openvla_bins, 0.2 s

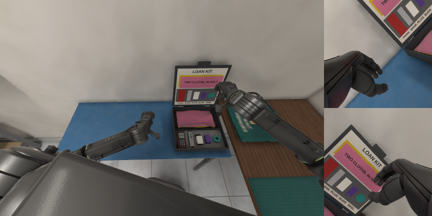R 266 -70 575, 4 16 99, -6 -99 16, 22, tips 13 22 104, 17 56 105, 4 56 105, -10 57 102, -24 59 92. L -58 71 691, 6 30 95, -16 94 -29, 22, tips 13 -22 105, 18 -57 105, 3 -56 105, -11 -57 102, -23 -59 91. Base. Head 16 54. Camera 747, 0 -58 -81

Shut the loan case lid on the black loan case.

119 91 119 127 132 129 68 128 128 128 128 128 128 128 128 128 128 128 128 128 128 128 126 128 128 128 128 128 68 128 128 128 128 128 128 128 128 128 128 128 128 128 128 128 128 128 128 128 128
